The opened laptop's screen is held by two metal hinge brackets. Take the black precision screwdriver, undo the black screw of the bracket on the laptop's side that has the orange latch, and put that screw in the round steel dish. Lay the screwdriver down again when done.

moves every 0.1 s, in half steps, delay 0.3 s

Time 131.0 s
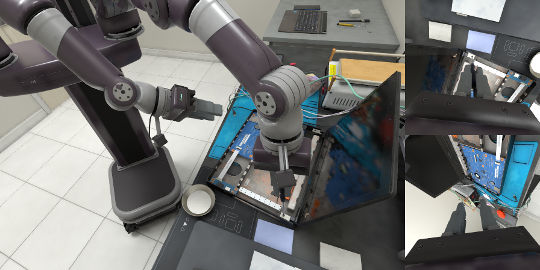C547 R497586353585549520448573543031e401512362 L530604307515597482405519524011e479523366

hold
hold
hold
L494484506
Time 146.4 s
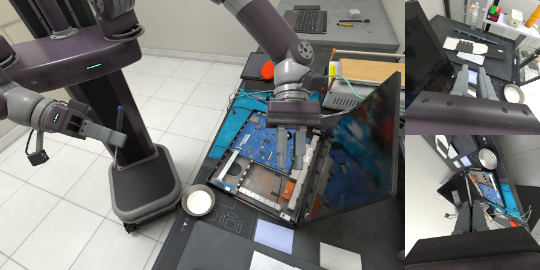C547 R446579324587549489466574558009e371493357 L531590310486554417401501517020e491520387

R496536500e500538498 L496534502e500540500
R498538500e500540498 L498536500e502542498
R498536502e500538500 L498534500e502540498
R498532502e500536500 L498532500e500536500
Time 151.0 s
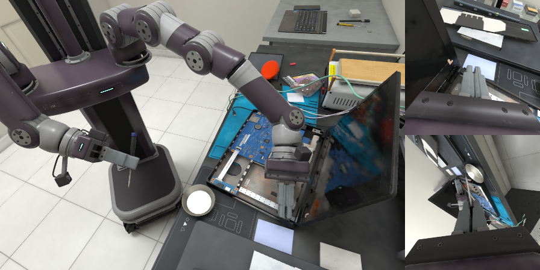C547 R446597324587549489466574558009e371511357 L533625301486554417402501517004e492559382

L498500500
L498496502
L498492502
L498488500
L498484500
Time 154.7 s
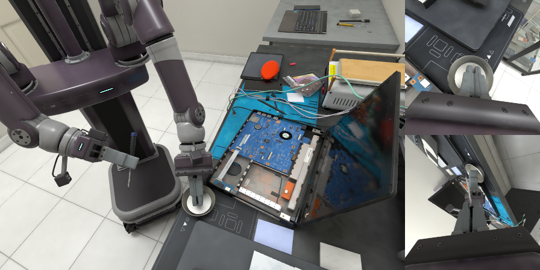C547 R446597324587549489466574558009e371511357 L481629312502576435400501498004e459526380

hold
L498492500
L498468500
L498442506
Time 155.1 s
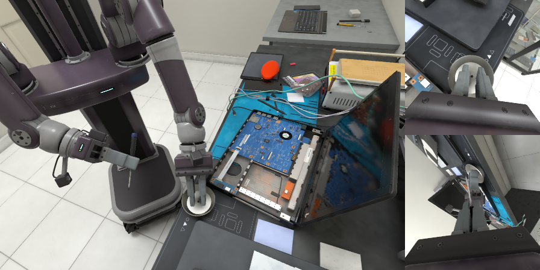C547 R446597324587549489466574558009e371511357 L482629312502577436400501498018e459525380

L506426526500496502500
R502498504500498500500 L513422547502492506500
R523498516496494498500 L523432571503486512500
R546500533492488497500 L530450590505482514503
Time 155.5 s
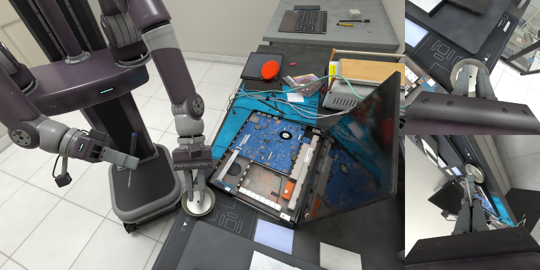C547 R446597324587549489466574558009e371511357 L482618315502577436400500497018e458516384

R568500549488482495500 L533462600507480514500
R580500559483478493500 L533464600505480514503
R586502562481478493500 L533466598505482514500
R587502564481476493500 L533466600507482514503
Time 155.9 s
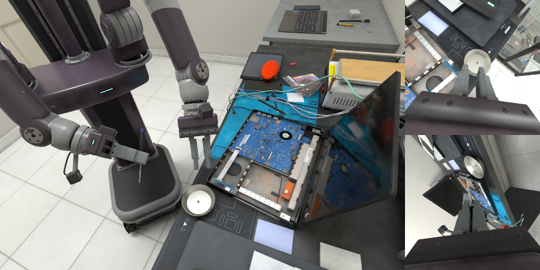C547 R456598330588547494462577551009e376514359 L488606333504578438402492484021e459502395

R587500564483476493500 L531466598507480516500
R587500564483476493500 L529466594507480514500
R585500564483476491500 L528470590507482512500
R582500563483478491500 L526472582505484512500
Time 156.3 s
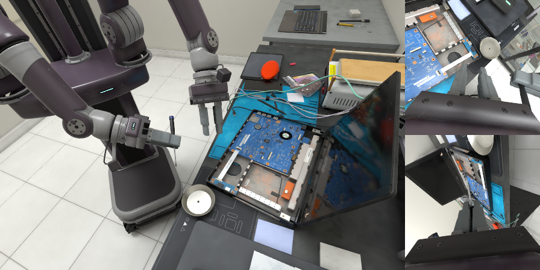C547 R476599343590543504458585533009e386520363 L496599354504581441406482469026e461493407

R578500559483478493500 L523474573505486512500
R570500553486480495500 L518478565505488510503
R561500546488484495500 L516482555505490508500
R553500540488486495500 L513486543504490506500
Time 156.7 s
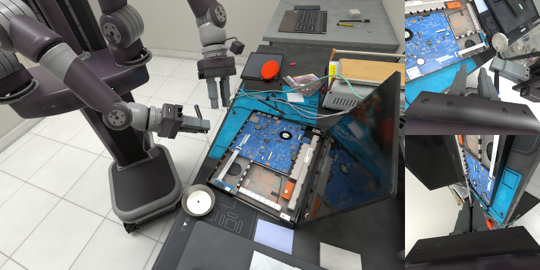C547 R495599356591540514458590515009e397528367 L502593372504583444413476457026e461488416

R545498535490486495500 L508496528502494504500
R536498530492488495500 L505504514502496504500
R528498522494492496500
R519498517496494498500
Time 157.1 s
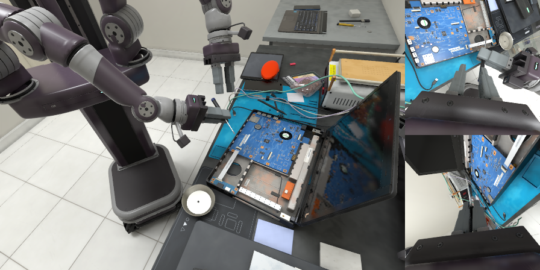C547 R507600365590538522460592502009e404535369 L505590381504584446417473451029e461486420

R509498509
R500498504
hold
hold
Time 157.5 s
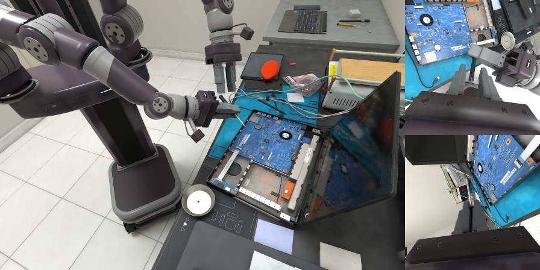C547 R512600368589538525461592498009e407538370 L506591381504584446418472450029e462486420

L498514494
L497526486
L497528484
L497524486500502498500
L497518490
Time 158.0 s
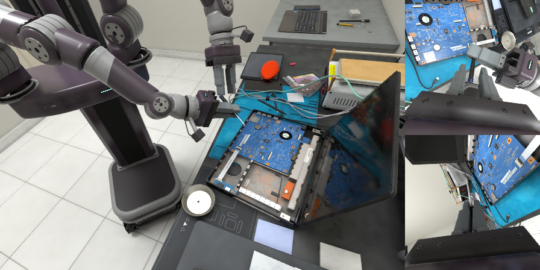C547 R512600369589538525461592498009e407538370 L506594380504584447418472450029e464488419

L497510492
L498504496
hold
hold
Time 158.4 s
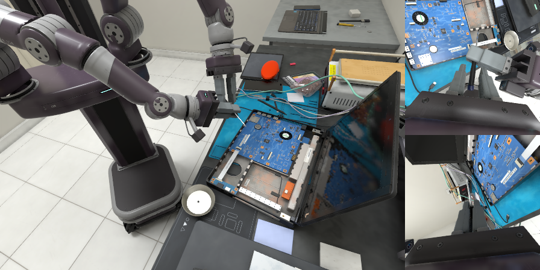C547 R512600369589538525461592498009e407538370 L506599377504584447417472451029e467491417

L498498500498500500471
hold
hold
hold
hold
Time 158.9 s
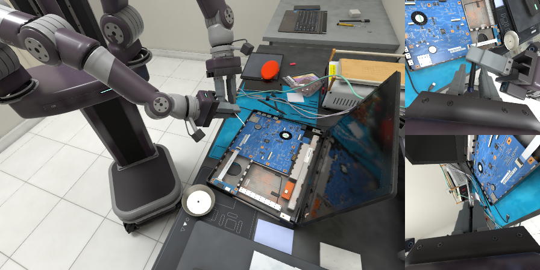C547 R512600369589538525461592498009e407538370 L506599377503584446417472451012e467491417

hold
R498498502500500500523
hold
hold
hold
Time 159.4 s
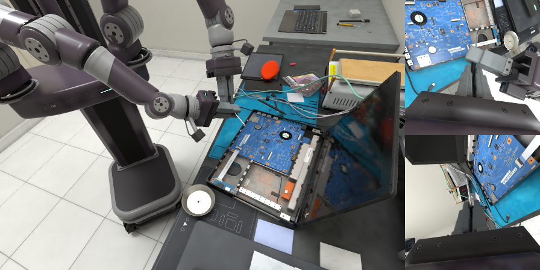C547 R512600369589538524461592498024e407538370 L506599377503584446417472451010e467491417

R484490495
R459480489
R435468480
R418460472
R414456468 L505498514502496496500
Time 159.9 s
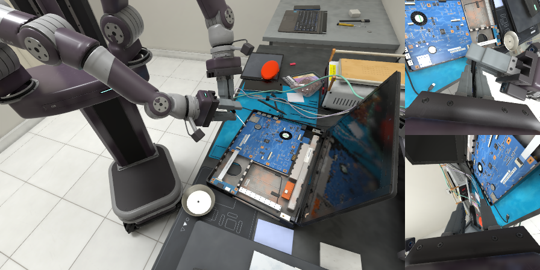C547 R510599368589538524461592498032e405534370 L506599377503584446417472451010e467491417

R418456470500498500500 L523500537503488490500
R428458471 L542504559503480484500
R436464474e453464491 L553506577503476480500e499504518
R444470480 L558508584504474478500
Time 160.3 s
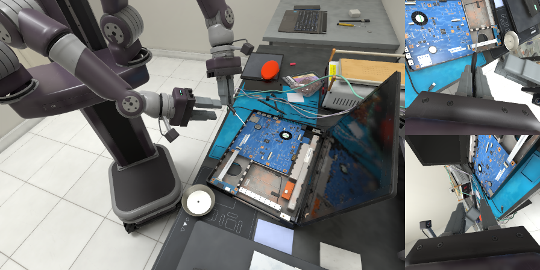C547 R493591362589538524462592498032e393521367 L507599379506584447418474449010e467491418

R455474481 L560506588506472476500
R463478485 L558510586506472478500
R469484488 L554516579505474480500
R479490493 L542526563505480482500
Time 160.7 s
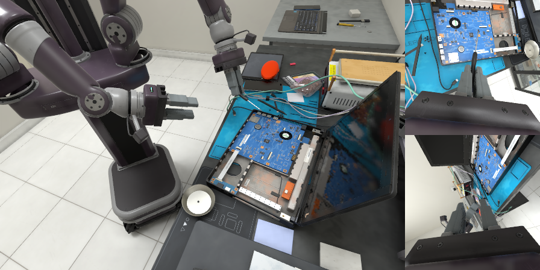C547 R480584356589538524462592498032e384513365 L519601395527583451425486435010e467494426

L529540544503486488500
L518546527503490492500
L507544512
L498538502
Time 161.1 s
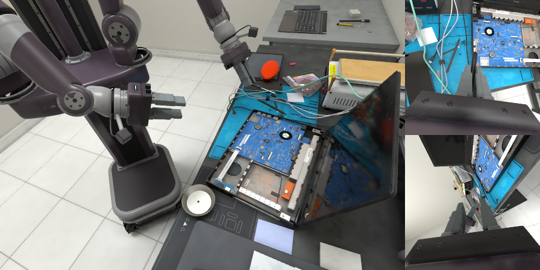C547 R475581354589538524462592498032e381511365 L530606410546579459436498423010e469501431

L496528500
Re500498500 L498516500e498522500
L498508500
hold
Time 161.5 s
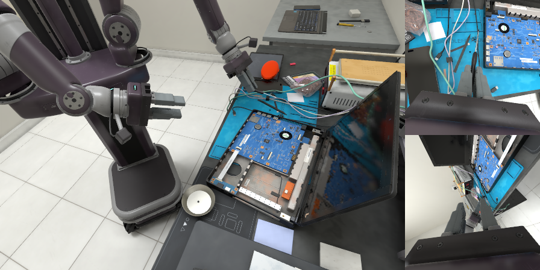C547 R475581354589538525461592498032e381511365 L531616412549578461438500421010e471509431

hold
R498498500
L498506500
L498524500
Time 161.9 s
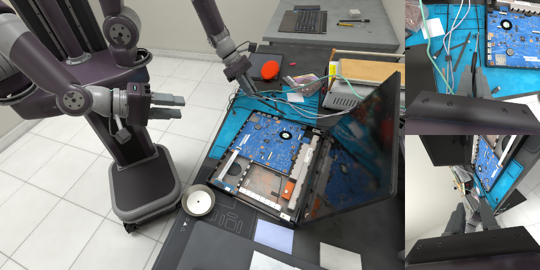C547 R475581354589538525461592498032e381511365 L531618412549578462438500421010e471510431

L498536502
L498536502
L498530500
L498524500
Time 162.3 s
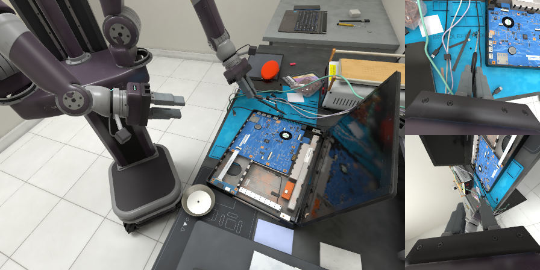C547 R475581354589538525461592498032e381510365 L531623413549578461438500422010e473514431

L498518500
L498514500
L496510500
hold
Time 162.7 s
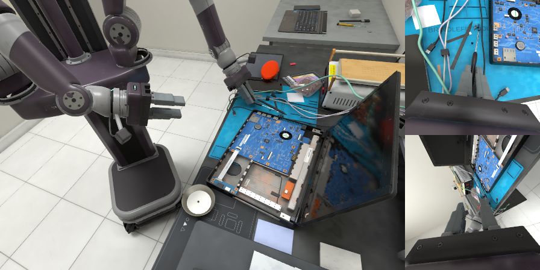C547 R475581354589538525461592498032e381510365 L532629412549578461438500422010e475520431

hold
hold
L498500500500500502514
hold
L498498500500500500500
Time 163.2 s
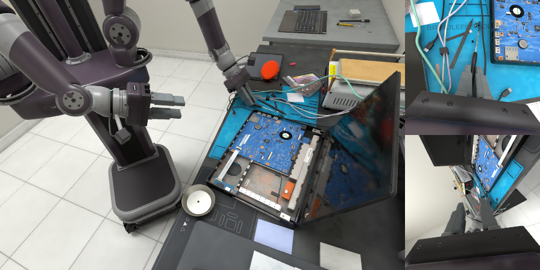C547 R475581354589538525461592498032e381511365 L531630412549578461438500421010e475521431

L500496502
L498478500
L496458500
L488440507
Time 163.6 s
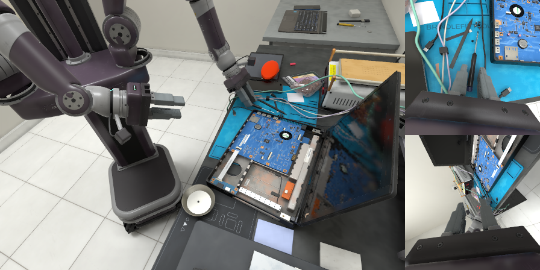C547 R475581354589538525461592498032e381511365 L531630413549578461438500421024e475520432

L481430513500500500503
L471430520
L466438526
R498498500 L468450524
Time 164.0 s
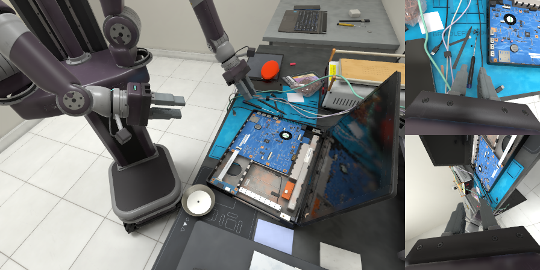C547 R475581354589538525461592498032e381511365 L529618414549578462438500421025e469510432

L475462518
L485478509
hold
hold
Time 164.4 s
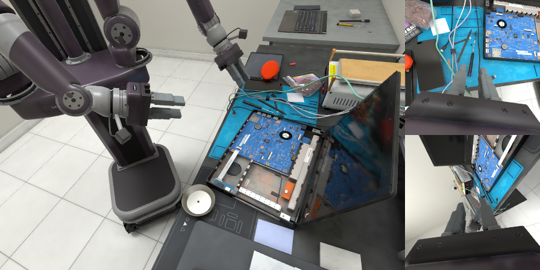C547 R475581354589538525462592498032e381511365 L524608419549578462438500421027e463502433

hold
hold
hold
hold
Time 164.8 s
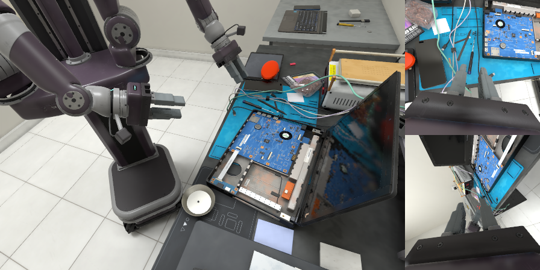C547 R475581354589538525461592498032e381511365 L523606419549578462438500421027e461500434

hold
hold
hold
hold
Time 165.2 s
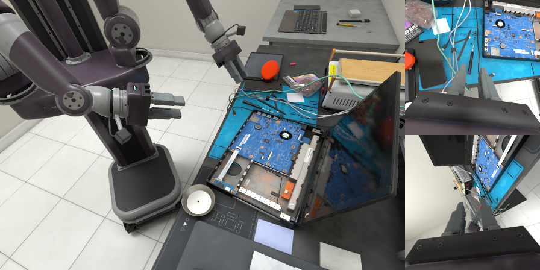C547 R475581354589538525461592498032e381511365 L523606419549578462438500421027e461500434

hold
hold
hold
hold
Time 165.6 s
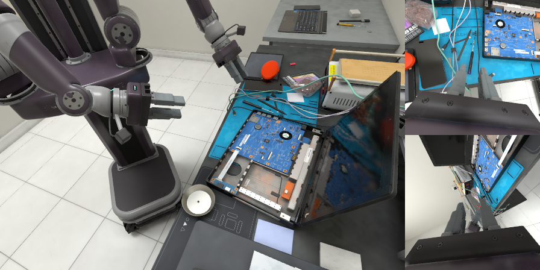C547 R475581354589538525461592498032e381511365 L523606419549578462438500421027e461500434

done
